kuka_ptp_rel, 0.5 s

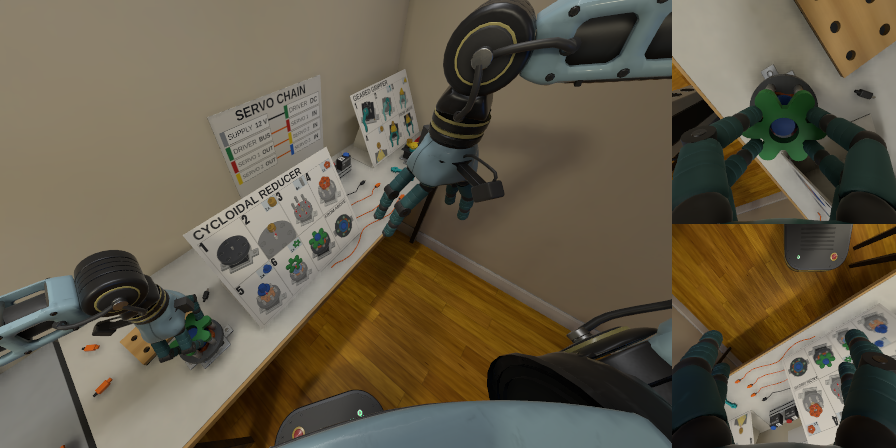R joints -5 135 27 127 -44 77 135, 344 -224 350, 0 0 -100, 0 100 0, 112, tips 19 -66 131, 19 66 131, -19 66 131, -19 -66 131. L joints 77 71 -94 132 -104 81 67, 349 234 114, 0 0 -100, 100 9 0, 40, tips 18 28 130, 19 -28 131, -19 -29 131, -19 28 131. Torso joints 732. Base. Camera 127 -20 628, 63 -17 -76, -26 -96 0

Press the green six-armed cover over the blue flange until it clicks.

L: PTP_REL {A1 -1.67, A2 -0.56, A3 -1.01, A4 -0.87, A5 -2.12, A6 -1.63, A7 0.18}
L: GRIP(25.0)
